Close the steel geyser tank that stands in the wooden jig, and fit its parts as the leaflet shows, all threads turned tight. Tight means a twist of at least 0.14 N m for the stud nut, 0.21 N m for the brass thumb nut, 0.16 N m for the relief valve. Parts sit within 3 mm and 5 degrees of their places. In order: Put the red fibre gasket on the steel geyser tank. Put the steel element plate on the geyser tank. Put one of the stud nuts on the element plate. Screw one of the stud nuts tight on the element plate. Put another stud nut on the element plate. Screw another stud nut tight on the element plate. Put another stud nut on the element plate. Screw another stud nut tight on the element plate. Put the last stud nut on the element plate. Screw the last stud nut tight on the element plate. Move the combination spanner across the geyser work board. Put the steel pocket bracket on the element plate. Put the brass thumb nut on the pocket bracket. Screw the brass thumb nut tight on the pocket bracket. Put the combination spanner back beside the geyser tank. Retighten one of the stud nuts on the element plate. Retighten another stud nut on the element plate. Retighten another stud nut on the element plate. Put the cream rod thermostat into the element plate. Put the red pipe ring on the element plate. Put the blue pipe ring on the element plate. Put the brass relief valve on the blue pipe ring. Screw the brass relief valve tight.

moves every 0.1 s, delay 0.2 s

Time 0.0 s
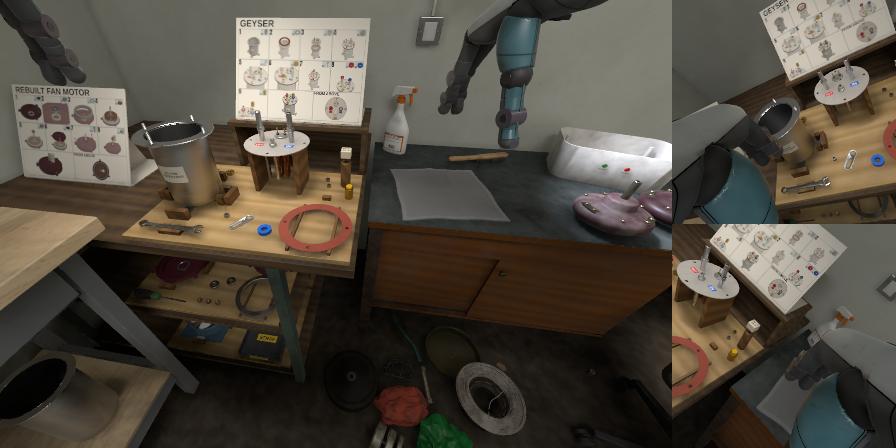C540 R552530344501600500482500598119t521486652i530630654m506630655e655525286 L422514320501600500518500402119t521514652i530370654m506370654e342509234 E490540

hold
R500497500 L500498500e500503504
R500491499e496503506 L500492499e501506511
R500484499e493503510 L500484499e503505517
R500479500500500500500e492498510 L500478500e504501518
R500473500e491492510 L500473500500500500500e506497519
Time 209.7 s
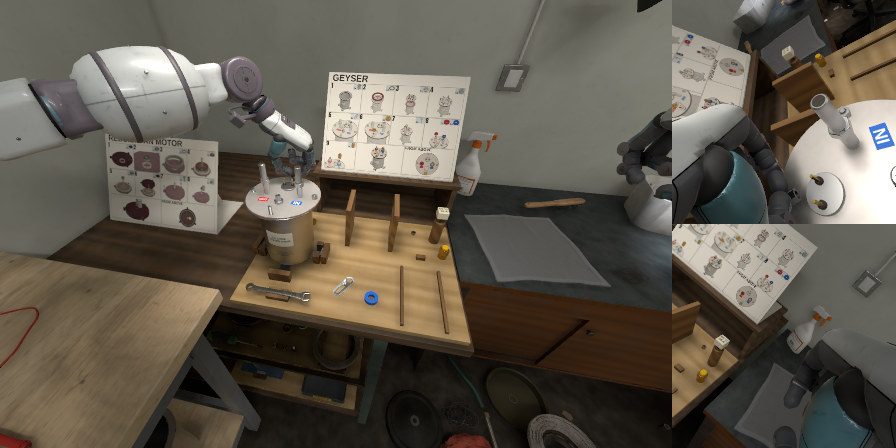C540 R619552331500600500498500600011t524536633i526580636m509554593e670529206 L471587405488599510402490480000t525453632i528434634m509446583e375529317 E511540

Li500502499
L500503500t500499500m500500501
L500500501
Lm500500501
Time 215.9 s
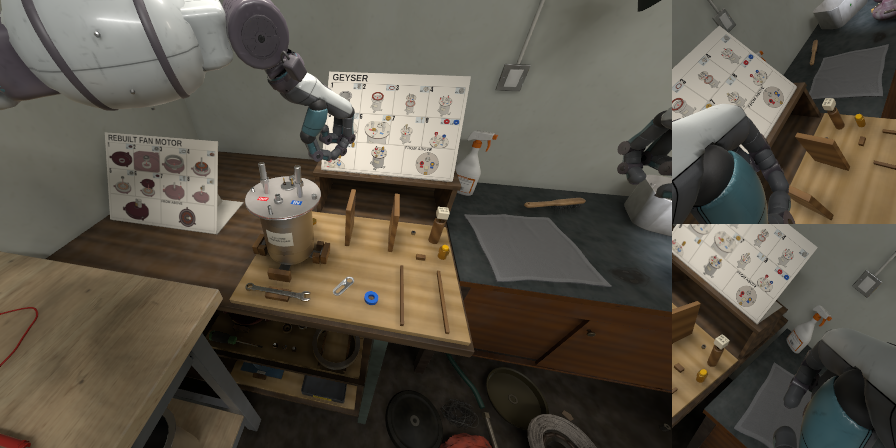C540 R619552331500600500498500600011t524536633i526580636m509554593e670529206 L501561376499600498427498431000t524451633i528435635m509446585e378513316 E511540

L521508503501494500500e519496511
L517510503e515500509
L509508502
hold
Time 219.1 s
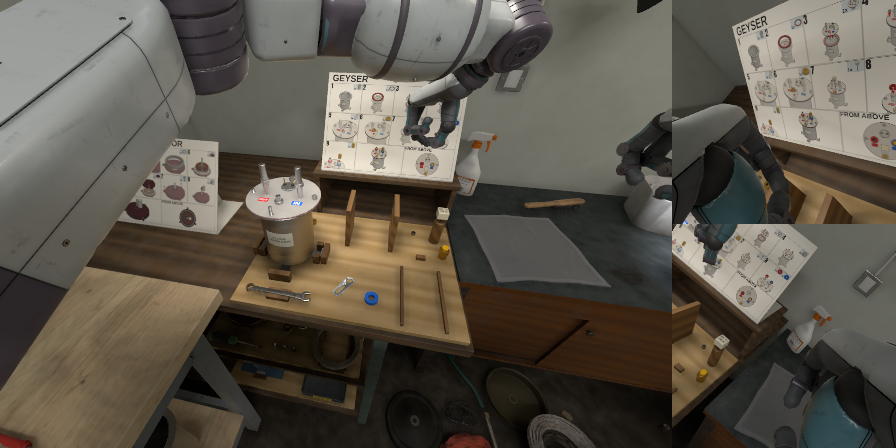C540 R619553331500600500498500600011t524536633i526580636m509554593e670529206 L554561396500600499569499428000t524451633i528435635m509446585e470501332 E511540

L514500506501481500500e539524497
L513501506500481501500t501499500e540521492
L512502506500482501500e542515488
L512500505501483500500e543507485
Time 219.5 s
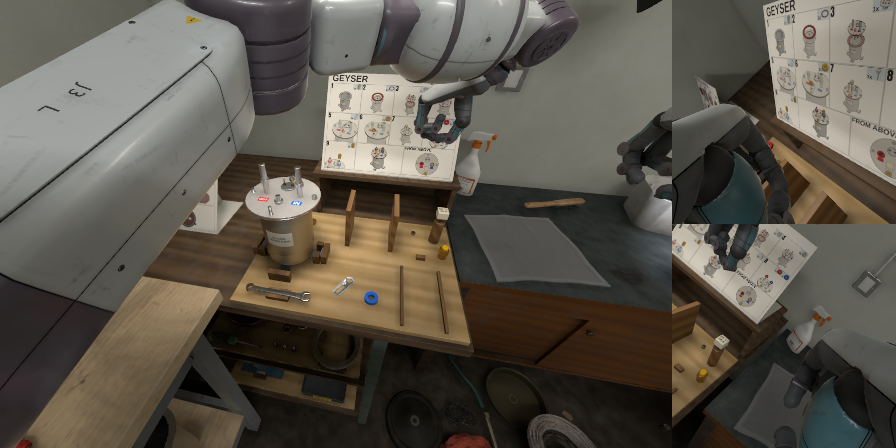C540 R619552331500600500498500600011t524536633i526580636m509554593e670529206 L560561398501600500585499447000t524451632i528434635m509446585e482506330 E511540

L513503505501486500500e544508482
L516501506501489500500e547510477
L516506506
L515510506
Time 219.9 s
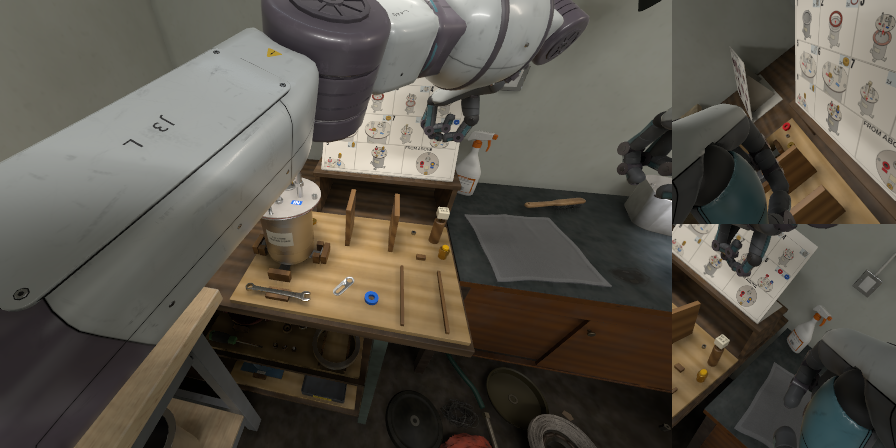C540 R619552331500600500498500600011t524536633i526580636m509554593e670529206 L566561401500600499596499472000t524452633i528434635m509446585e505512321 E511540

L509509505
L504504502
hold
hold
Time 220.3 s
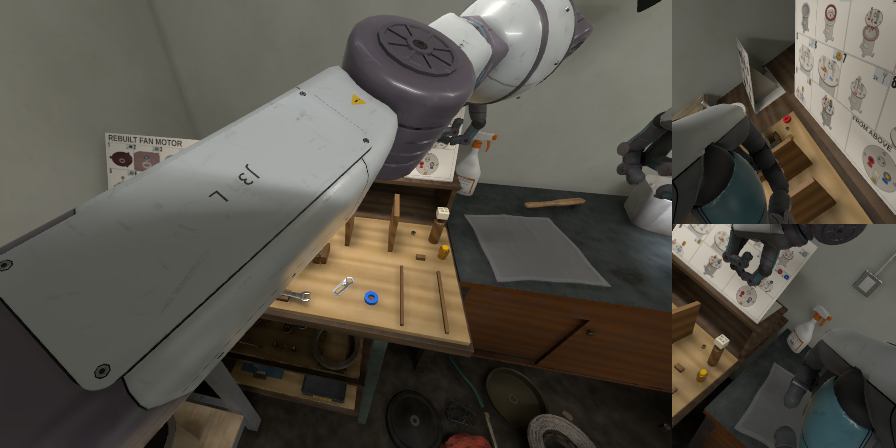C540 R619552331500600500498500600011t524536633i526580636m509554593e670529206 L571565403500600499597499475000t524452633i528434635m509446585e516518316 E511540

L503506495500504501500i500502500
L509513490500508501500e476498516
Re500500500 L513518485500513500500e471497518
L514520482500516499500e472497518
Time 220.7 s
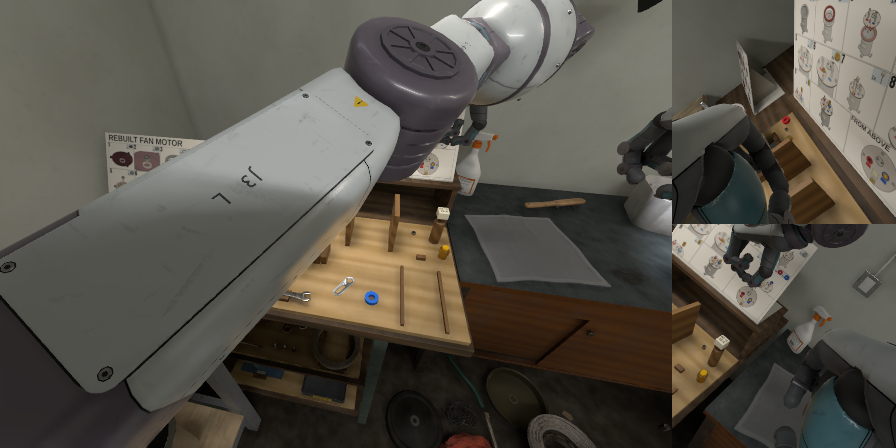C540 R619552331500600500498500600011t524536633i526580636m509554593e670529206 L572567401499600500596501471000t524452633i528435635m509446585e511518319 E511540

L514524480500517500500e474506516
L514518482500518499500e477507515
L513520483499518500500
L511518486499516500500
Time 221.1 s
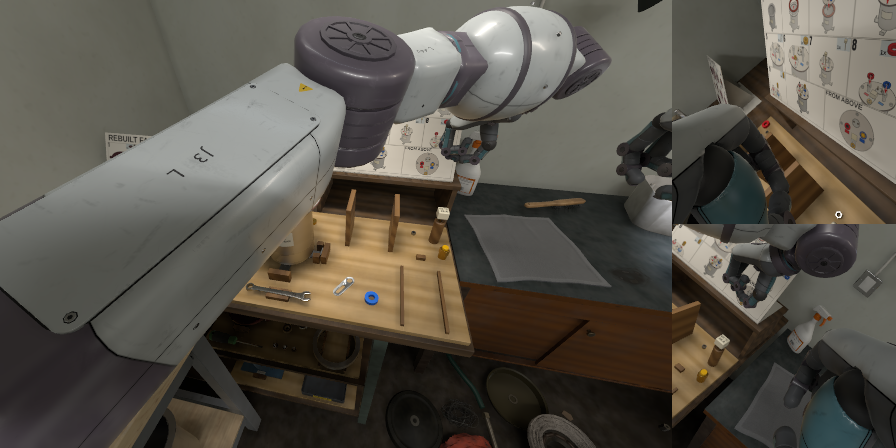C540 R619552331500600500498500600011t524536633i526580636m509554593e670529206 L578575394499600501587501450000t524452633i528435636m509446585e501519326 E511540

L510519487500512500500
L510521487500507499500e496515505
L509522489e500520503
L507520493499501500500e502519501
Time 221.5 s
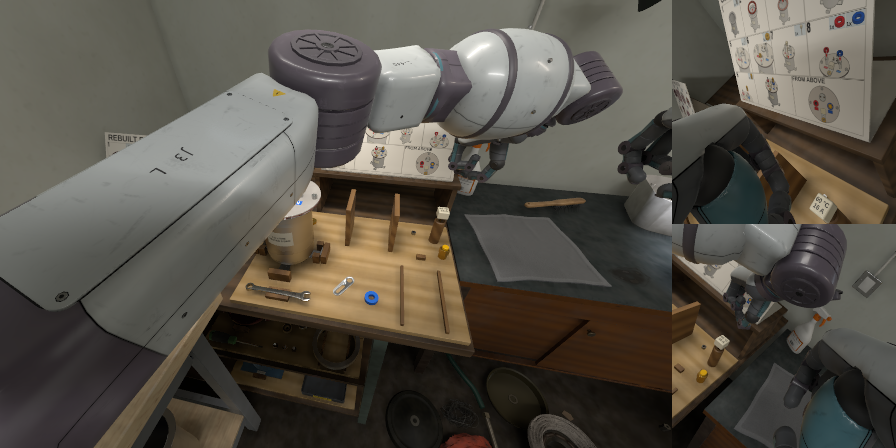C540 R619552331500600500498500600011t524536633i526580636m509554593e670529206 L583583388499600501574501433000t524452633i528435636m509446585e497522328 E511540

L503513496e502510500
L501504498500500500500e499502500
Le498498500
hold
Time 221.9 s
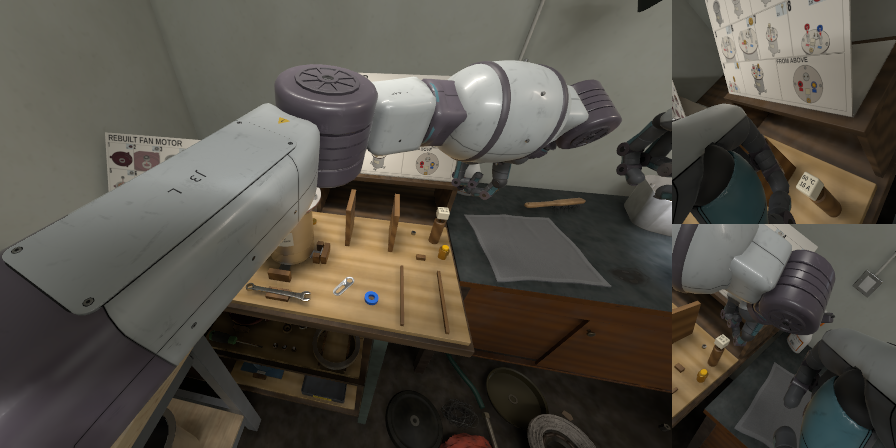C540 R619553331500600500498500600011t524536633i526580636m509554593e670529206 L585590385499600500573501432000t524452633i528435636m509446585e497527329 E511540

L499499501500501500500
L492499502500505500500t500502500i500497500m500500502
L482499503500509500500t500508500i499490500m500500503
L472497505500513500500t500512502i498486500
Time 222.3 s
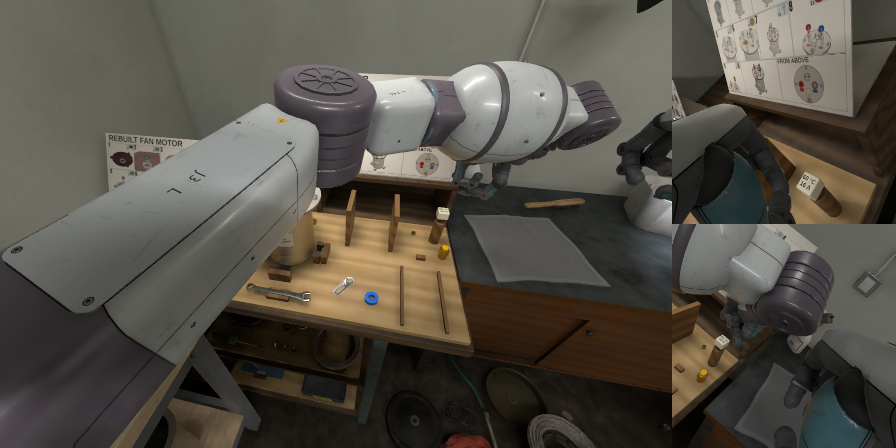C540 R619553331500600500498500600011t524536633i526580636m509554593e670529206 L585590385500600500572501431000t524452633i528435636m509446585e495527330 E511540

L467496506499517500500t500511501i498488500m500500506
L466495507499518500500t500506500e446489514
L466496506499518500500e445488511
L466496506499519500500e446490509
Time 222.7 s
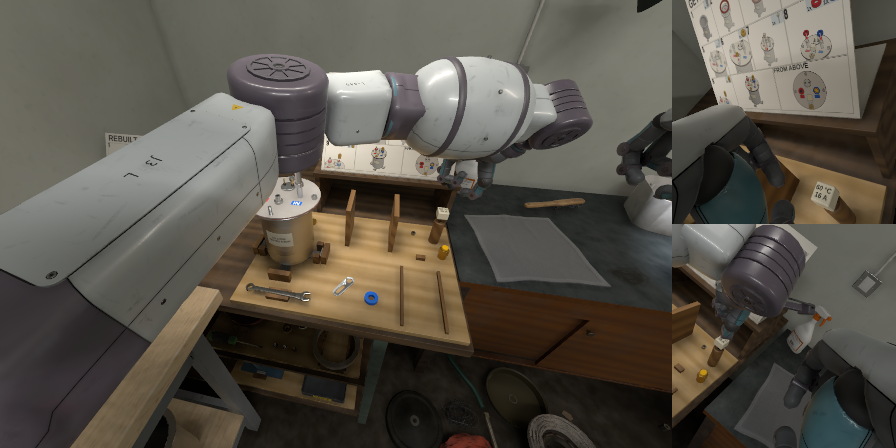C540 R619553331499600500498500600011t524536633i526580636m509554593e670529206 L573589387499600500556501417011t524464634i526420635m509446591e475524336 E511540

L465496506499519500500
L465496506499518500500
L465495506500518499500
L465496506500518499500e446496500
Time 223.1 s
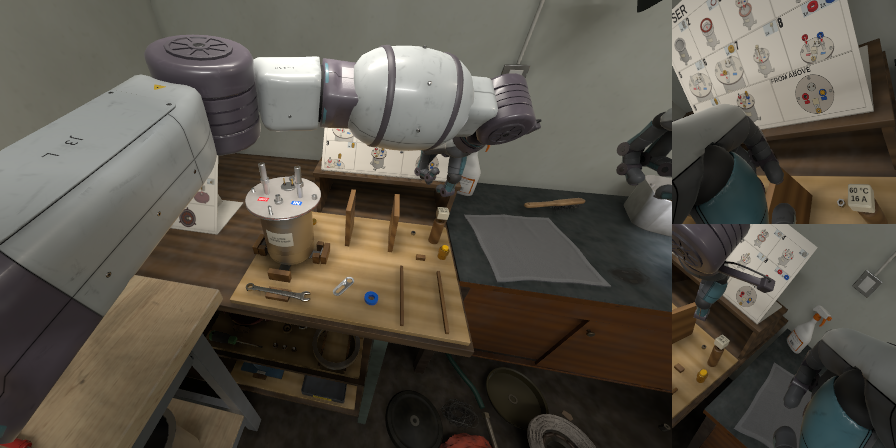C540 R619553331499600500498500600011t524536633i526580636m509554593e670529206 L560587389499600500534501406012t524465634i526419635m509446592e458521339 E511540

L465496506499518500500
L466496506499519500500
L466497506499519500500
L465496507499518500500e451502492
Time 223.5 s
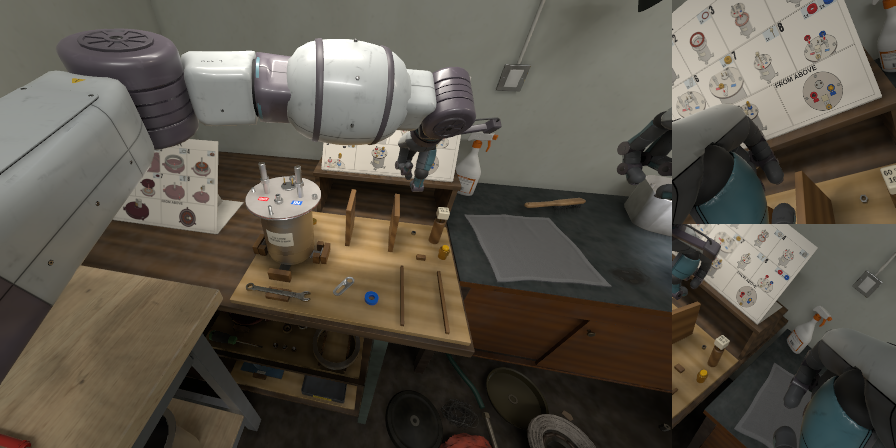C540 R619552331499600500498500600011t524536633i526580636m509554593e670529206 L546585391499600501508501400012t524465634i526419636m509446592e436519338 E511540

L465496507499518499500e453501490
L465496506500518499500e454503488
L465497505500519500500e456506487
L466496506499519500500e459506486
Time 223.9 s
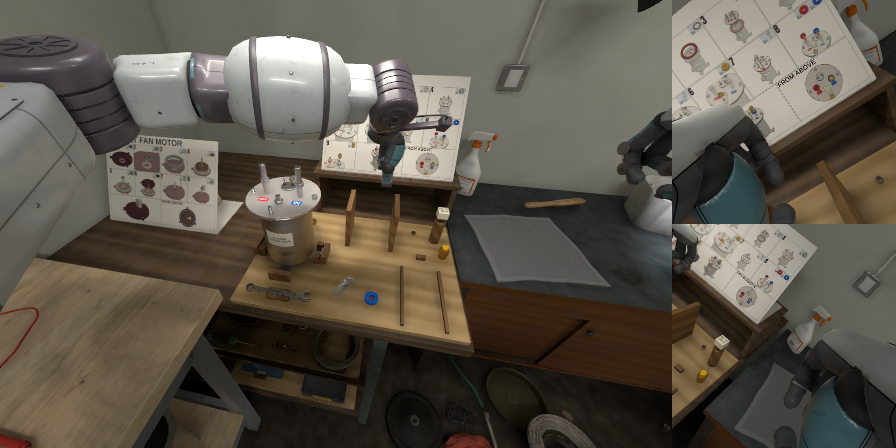C540 R619552331499600500498500600011t524536633i526580636m509554593e670529206 L531583394499600500481500402012t524465634i526419635m509446592e415520335 E511540

L466496507499518499500e461506485
L465496507499518499500
L465497506499518500500
L465496506499518500500
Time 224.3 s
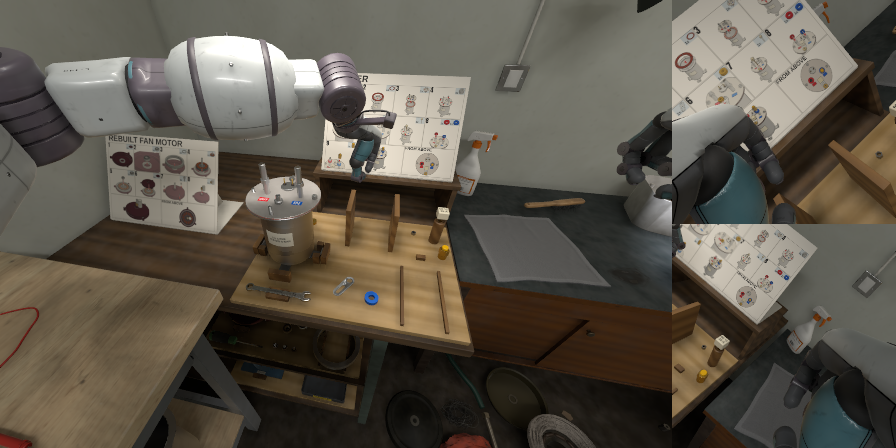C540 R619552331499600500498500600011t524536633i526580636m509554593e670529206 L515582396500600501452500413012t524465634i526419636m509446592e393524327 E511540

L466495506499519500500
L466496506499519500500e477507487
L466497506500519500500e480506488
L466496506500519500500
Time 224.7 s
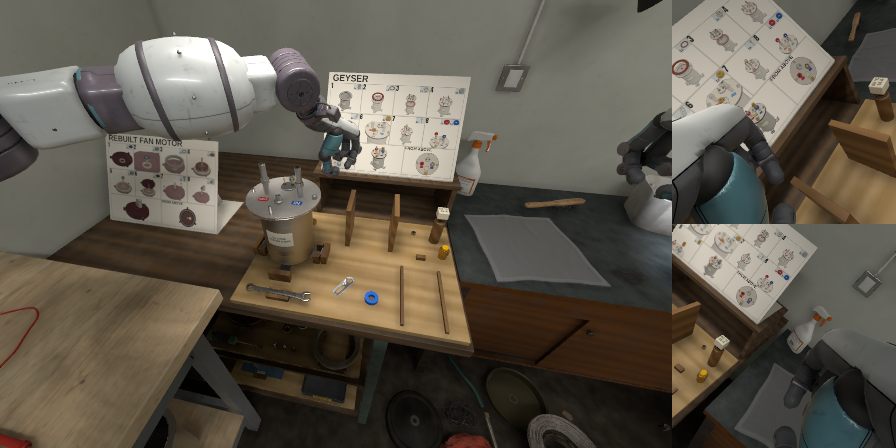C540 R619552331499600500498500600011t524536633i526580636m509554593e670529206 L500580399500600500430500429012t524465634i526419635m509446592e382527321 E511540

L467498505499518500500
L471497505499518500500
L473499505499519500500
L476499505500519500500
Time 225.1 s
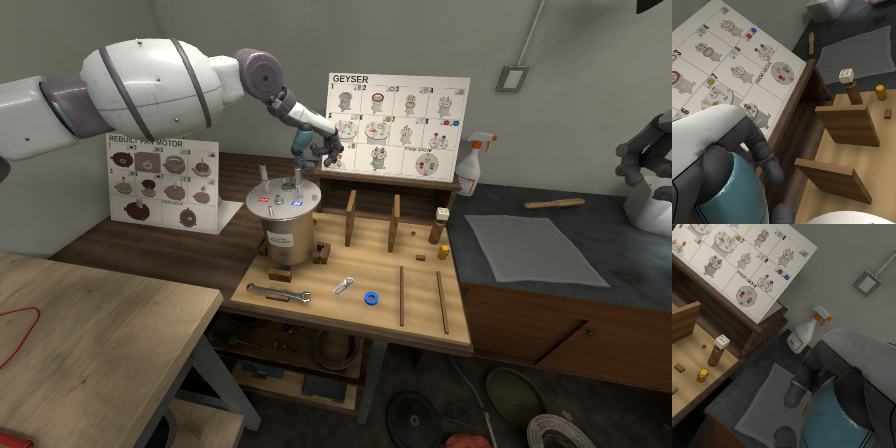C540 R619553331500600500498500600011t524536633i526580636m509554593e670529206 L486579401500600500413500450012t524465634i526419635m509446592e376532318 E511540

L479500504500517500500
L480501504499513501500e500502500
L479503504499509501500
L481506504500505501500
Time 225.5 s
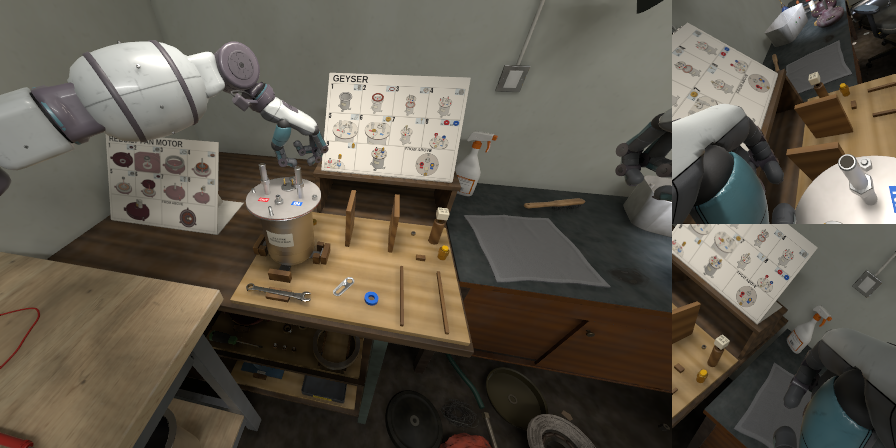C540 R619553331500600500498500600011t524536633i526580636m509554593e670530206 L476579403501600500403501474012t524465634i526419635m509446592e375535317 E511540

L484510502
L491507501
hold
hold
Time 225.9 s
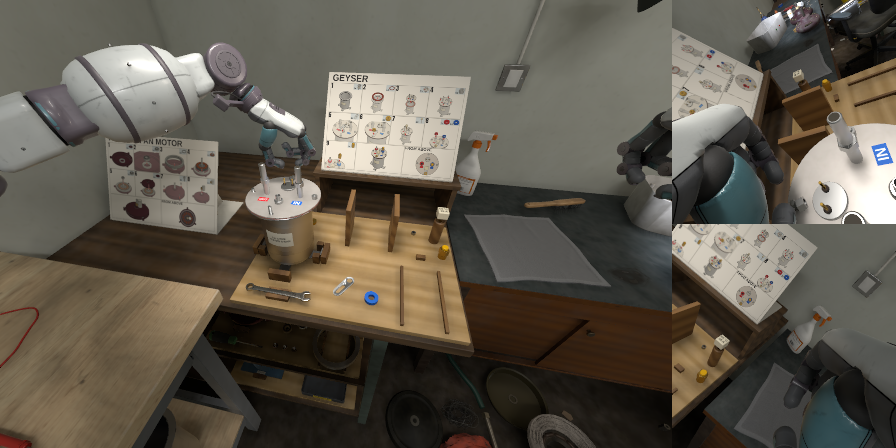C540 R619552331500600500498500600011t524536633i526580636m509554593e670529206 L469580404500600500402500481012t524465634i526419635m509446592e373536316 E511540

hold
hold
L503505498
L506510495
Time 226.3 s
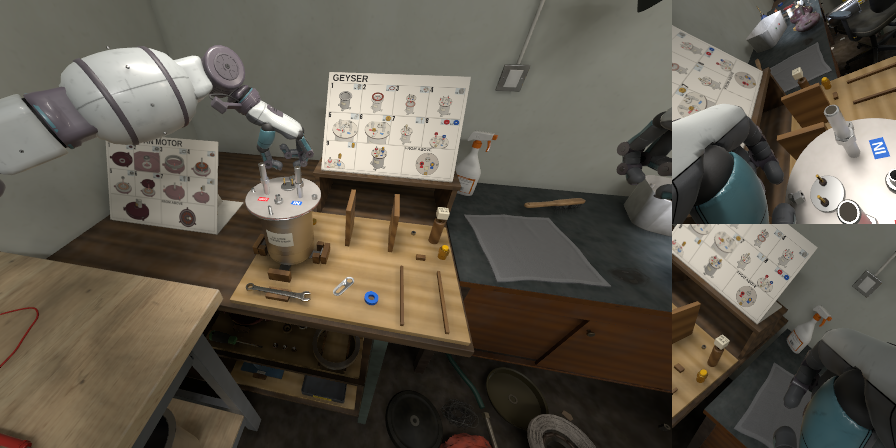C540 R619552331500600500498500600011t524536633i526580636m509554593e670529206 L468581404500600500402500480012t524465634i526419635m509446592e373537316 E511540

L506514496
L503512498
L501508499
hold
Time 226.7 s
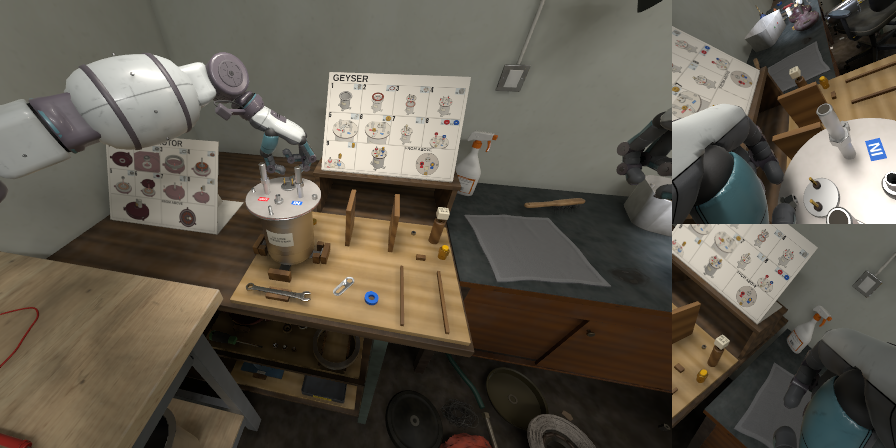C540 R619552331500600500498500600011t524536633i526580636m509554593e670529206 L470585403499600500402499480012t524465634i526419635m509446592e373539316 E511540

hold
hold
L500501500
L500503500
L500505500500500499500
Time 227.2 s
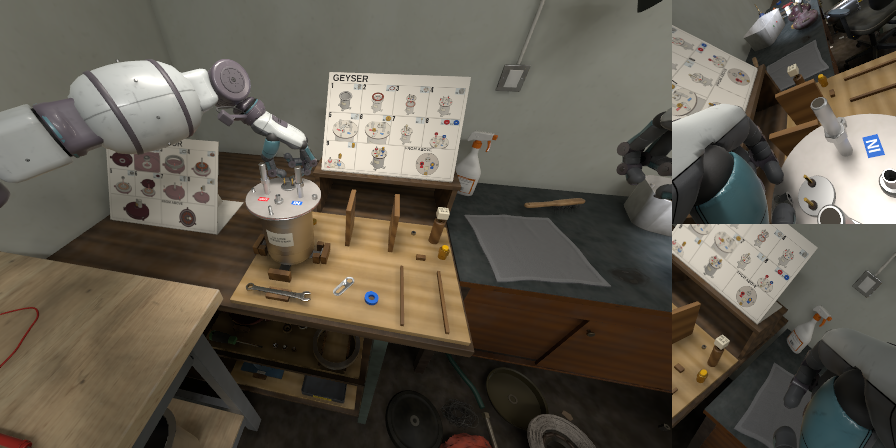C540 R619552331500600500498500600011t524536633i526580636m509554593e670529206 L470587402500600500402500480012t524465634i526419635m509446592e373539316 E511540

L500506500e499499499
L500506500
L500505500
L500507499
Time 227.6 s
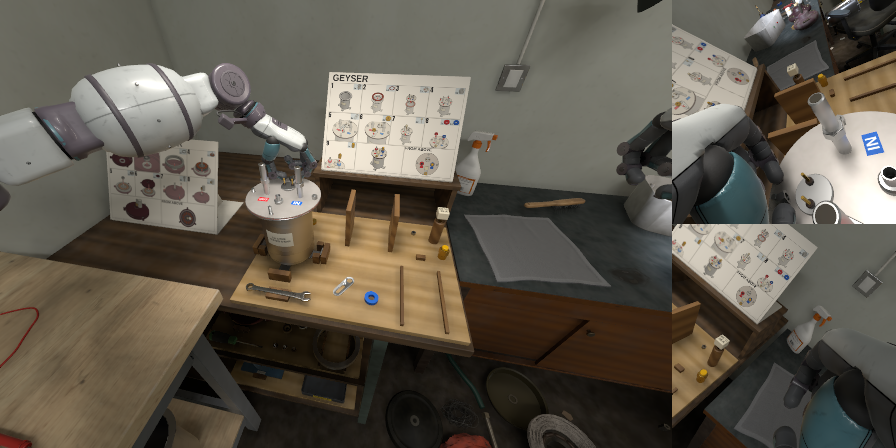C540 R619553331500600500498500600011t524536633i526580636m509554593e670529206 L471589402500600500402500480012t524465634i526419635m509446592e372539315 E511540

L500505500
L500500500
hold
Li500499501
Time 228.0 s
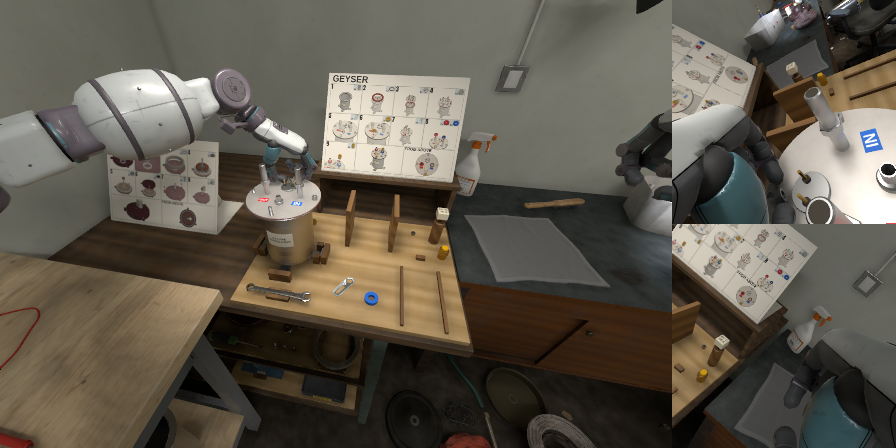C540 R619553331500600500498500600011t524536633i526580636m509554593e670529206 L471590402501600500402501480012t524465633i526419635m509446592e372540316 E511540

hold
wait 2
Lt500497500i500503500
Lt500495500i500505500
hold
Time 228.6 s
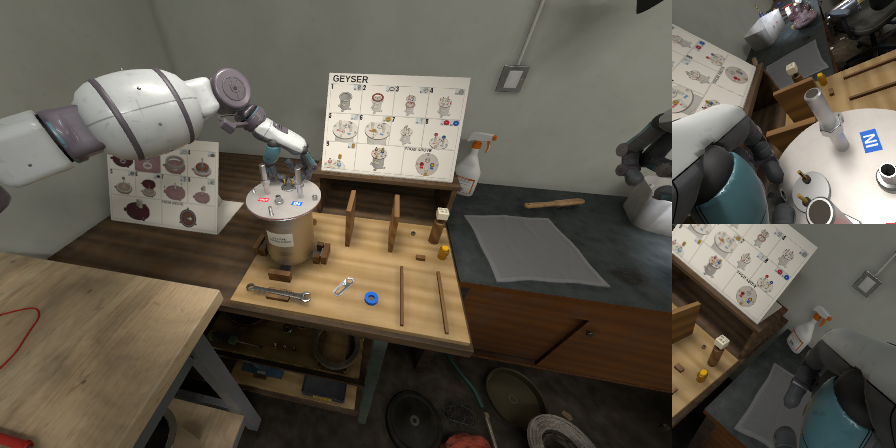C540 R619553331500600500498500600011t524536633i526580636m509554593e670529206 L471590402501600500402501480012t524465634i526419635m509446593e372540315 E511540

Li501505500
Li501505500
Lt500498500i501505500
Lt500497500i500505500
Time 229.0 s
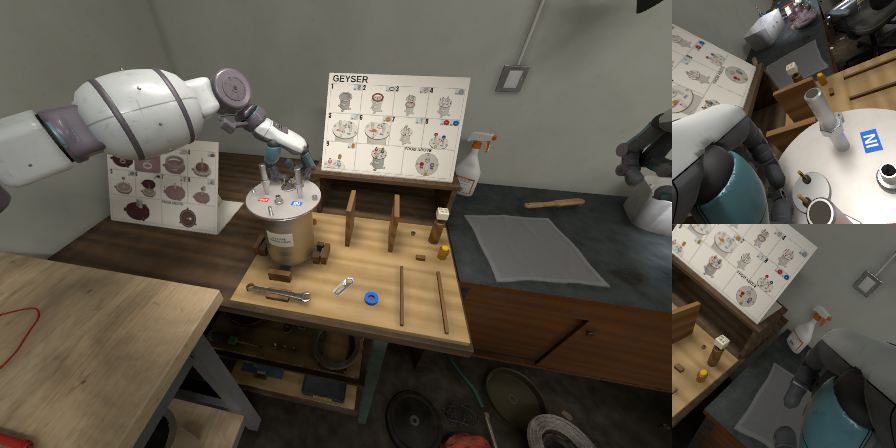C540 R619553331500600500498500600011t524536633i526580636m509554593e670529206 L471590402500600500402500480005t524460634i527425635m509446592e372540315 E511540

Lt500500499i499500500
Lt500498498i500502499m500500499
L499501500m500500497
Lt501496499i501504499m500501496
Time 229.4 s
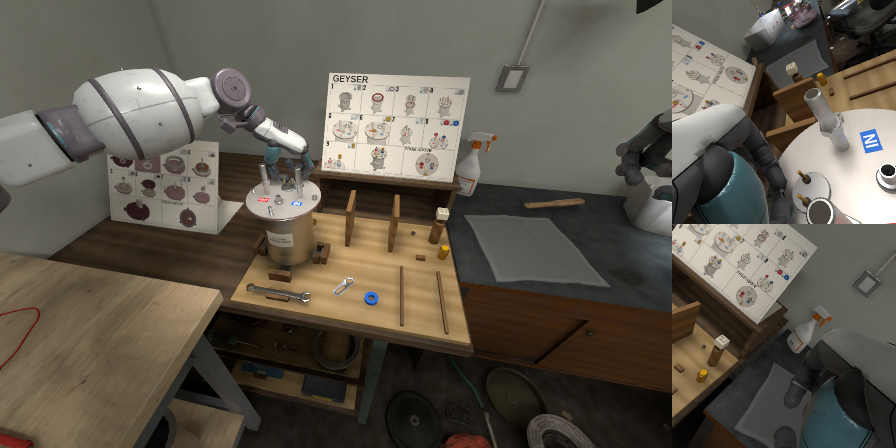C540 R619553331500600500498500600011t524536633i526580636m509554593e670529206 L471590402500600500402500480002t524459633i527428635m509446592e372540315 E511540

L500501500m500500496
Lm500500497
L500502500m500500497
Lm500500498
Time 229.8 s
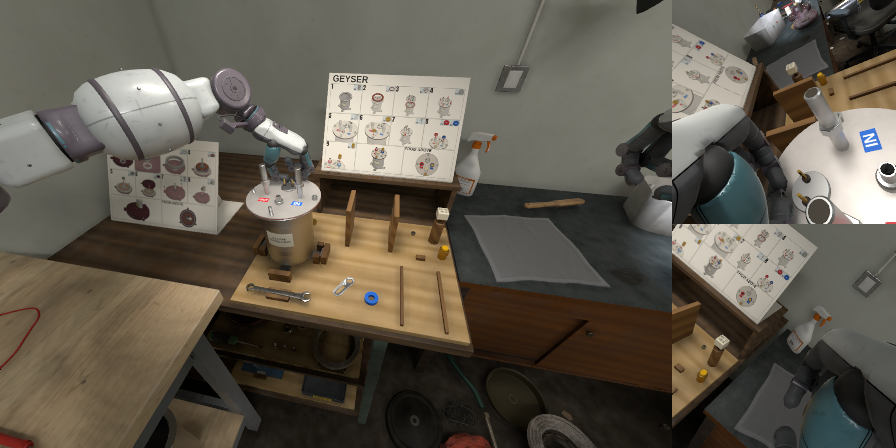C540 R619553331500600500498500600011t524536633i526580636m509554593e670529206 L470590402500600500402500480001t524459633i527429635m509446587e372540315 E511540

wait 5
L500501500
hold
hold
L500493500
L500486500
L500482500t500496499i500504498
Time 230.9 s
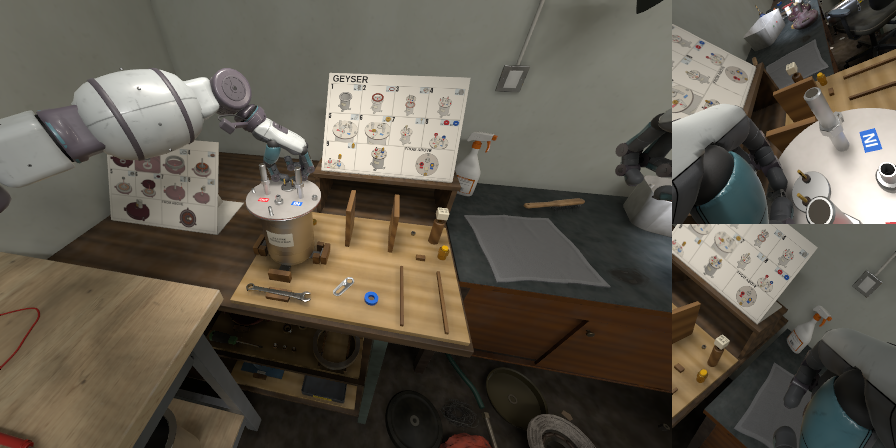C540 R619553331500600500498500600011t524536633i526580636m509554593e670529206 L470589402500600500402500480000t524458633i528430635m509446586e372540315 E511540

L500484500m500500499
L500490500t500495499i501505498m500500498
Lt500495498i501506497m500499497
L500500500t500494498i501507497m500499497
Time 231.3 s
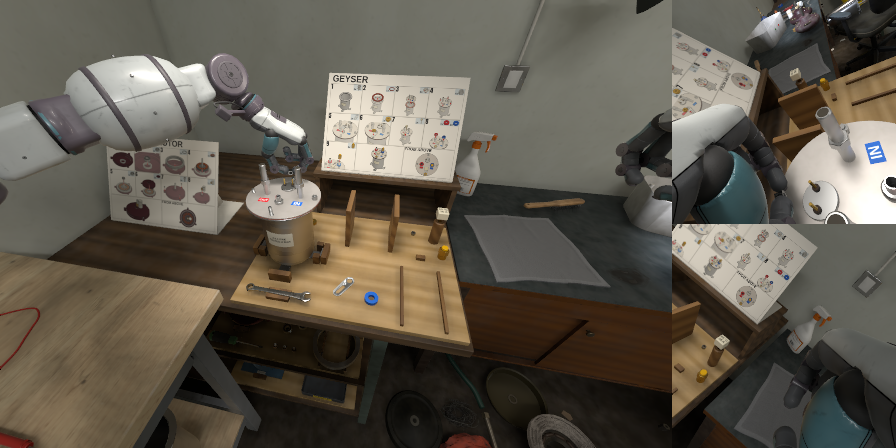C540 R619553331500600500498500600011t524536633i526580636m509554593e670529206 L470583402500600500402501480000t524457633i527430636m509446585e372538316 E511540

Li501507496
Lt501493497i502508496m500500498e501496501
Le500489500
Lm500500498e499480498
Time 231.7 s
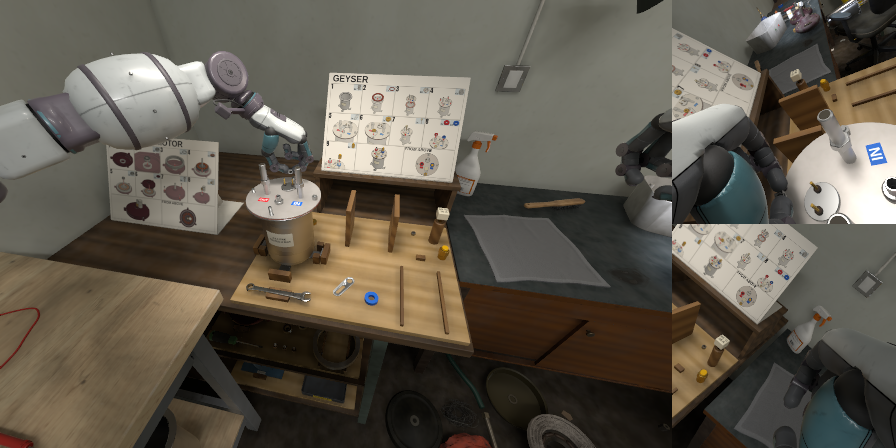C540 R619553331500600500498500600011t524536633i526580636m509554593e670529206 L470583402500600500402500480000t524457633i527430636m509445581e373538315 E511540

Le500476498
Re500497499 Le502474499
Le502476500
Re500501499 L500502500e504472499
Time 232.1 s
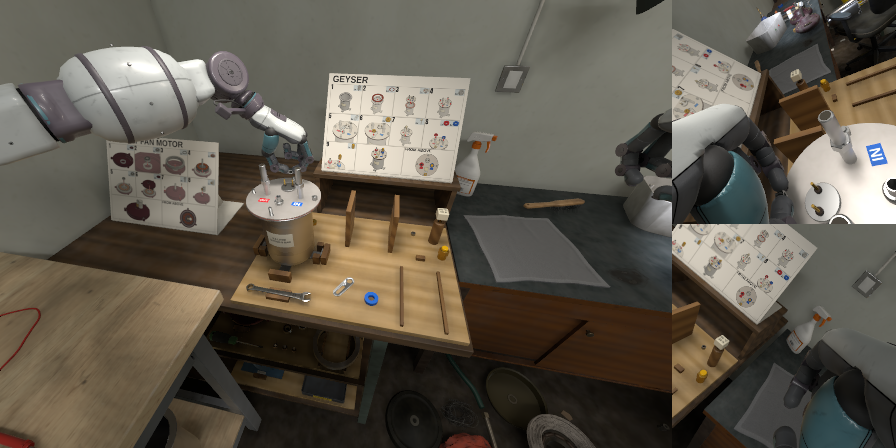C540 R619554331500600500498500600011t524536633i526580636m509554593e670530207 L470584403500600500402500480000t525457633i528430636m509445580e373530315 E511540

Le504471498
Le505476499
Le506476499
Le507476499
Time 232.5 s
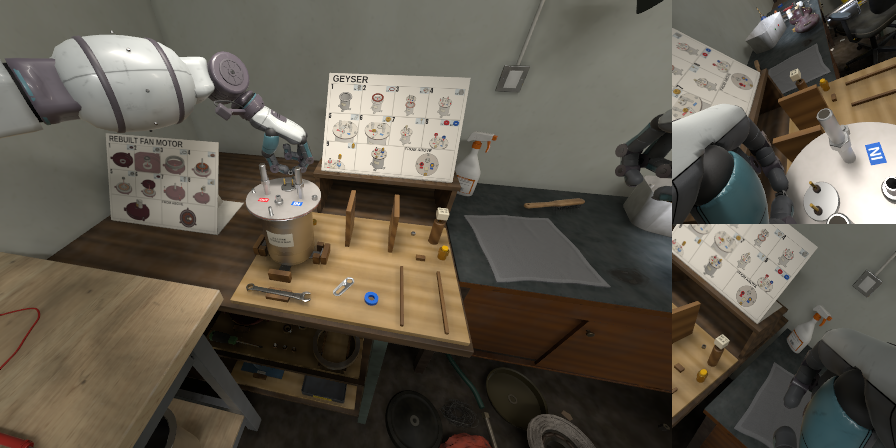C540 R619553331500600500498500600011t524536633i526580636m509554593e670529206 L471583402501600500402501480000t525457633i528430636m509445580e374518314 E511540

Le508475499
Le509475499
Le510476499
hold
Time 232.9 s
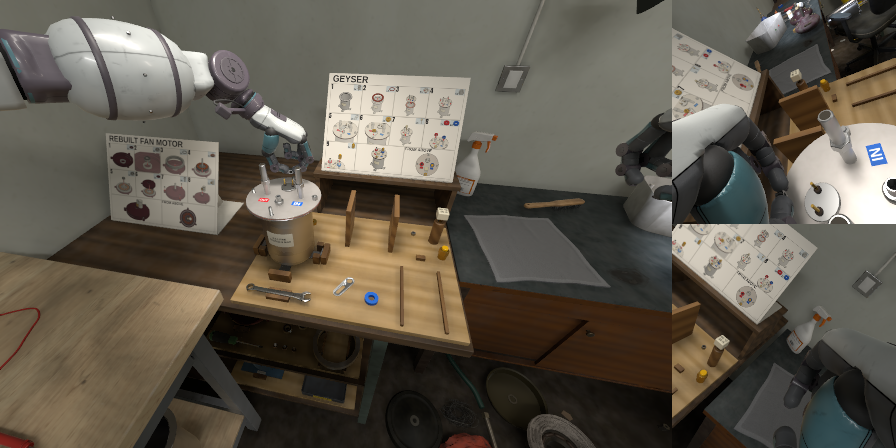C540 R619553331500600500498500600011t524536633i526580636m509554593e670529206 L471583402501600500402501480000t525457633i528430636m509445580e377508313 E511540

hold
hold
hold
L501487499e498501499
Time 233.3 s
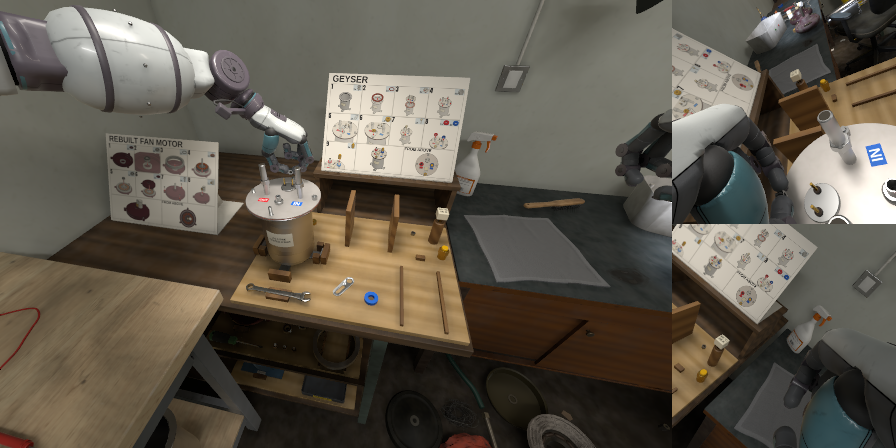C540 R619553331500600500498500600011t524536633i526580636m509554593e670529206 L471583402500600500402500480000t525457633i528430636m509445580e379504313 E511540

L504474497e495504498
L510466493502501500500e493506497
L516468489505502500500e493505497
L521476487510502500500e492500494
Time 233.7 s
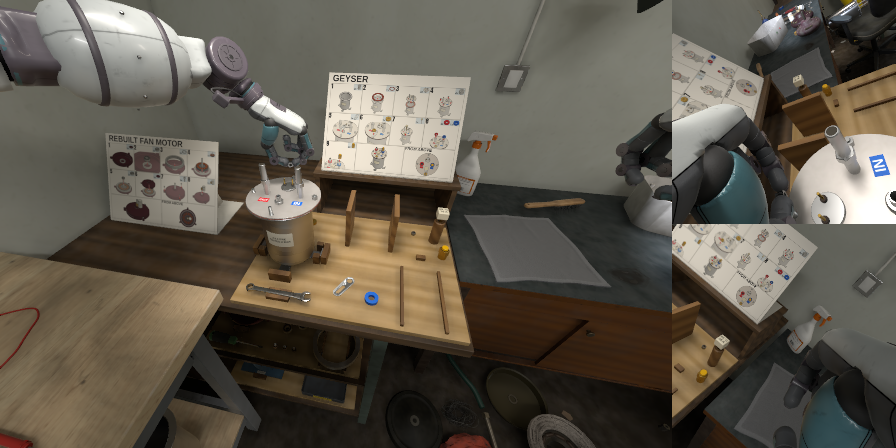C540 R619553331500600500498500600011t524536633i526580636m509554593e670529206 L472574401501600501402501481000t525457633i528430636m509445580e377505312 E511540

L523485485514503500500e492493491
L525494482515504501500e494490491
L529497481516504501500e495493493
L531500480516504500500e497499497
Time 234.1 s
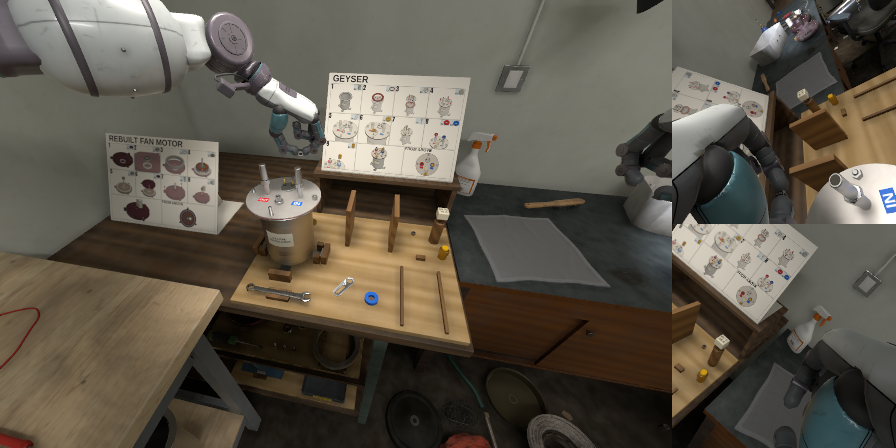C540 R619553331500600500498500600011t524536633i526580636m509554593e670529206 L482567396500598519401503485000t525457633i528430636m509445580e374503309 E511540

L531501480516504500500e499497498
L531501480516504501500e503497501
L531502480516504501500e505498503
L530505480515504501500e505506506
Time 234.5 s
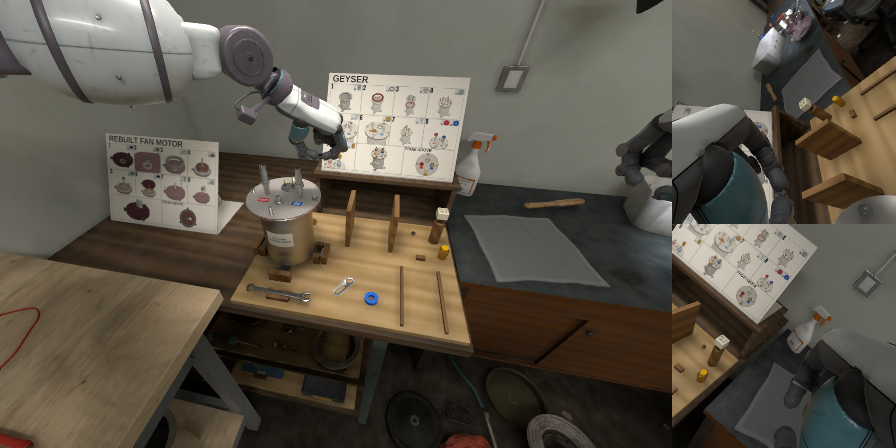C540 R619553331500600500498500600011t524536633i526580636m509554593e670529206 L495567388500591541400504492000t525457633i528430636m509445580e374502308 E511540

L528506482516503502500e506508508
L525510484516503502500
L524511486516503502500
L521515487516503502500
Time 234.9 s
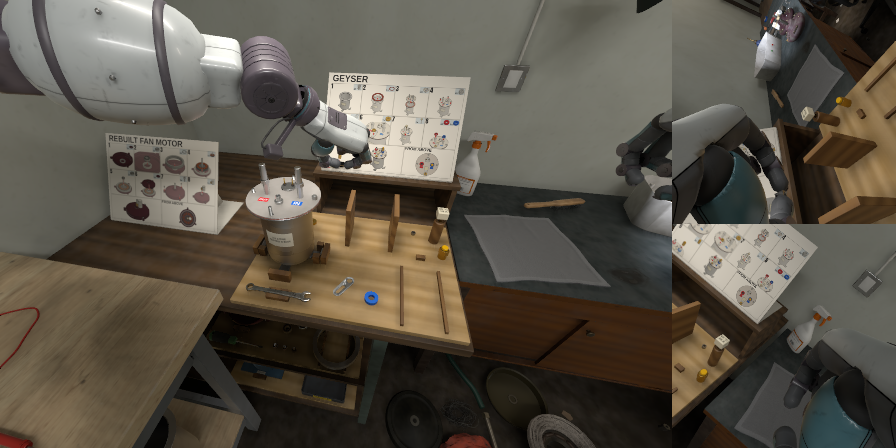C540 R619553331500600500498500600011t524536633i526580636m509554593e670529206 L506568382500581559400502497000t525457633i528430636m509445580e376503310 E511540

L520519487515503502500
L520532488509502501500e512525517
L520545490e517531520
Re500502501 L514554494e513537518
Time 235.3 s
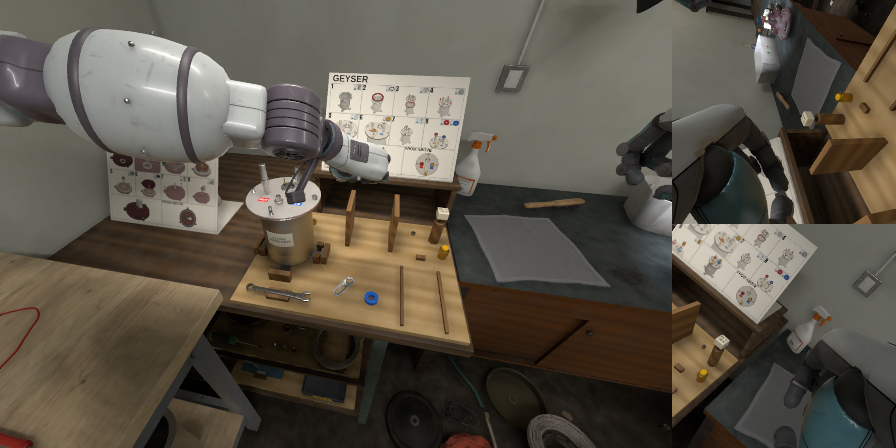C540 R619553331500600500498500600011t524536633i526580636m509554593e670529206 L516577376500567574400499501000t525457633i528431636m509445580e381512318 E511540

Re500503501 L506557498e507542512
L501559499e504542509
L500556500e502543506
L499556500e502543504
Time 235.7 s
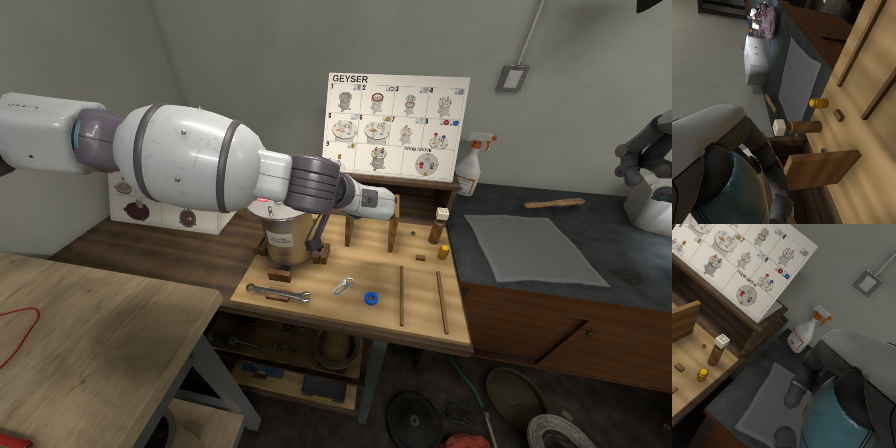C540 R619553331500600500498500600011t524536633i526580636m509554593e670529206 L520598374500567574400499501000t525457633i528431636m509445580e385524323 E511540

L500553500e504540503
L500550500e504536502
L500542500e502532500
L500533500e501526499
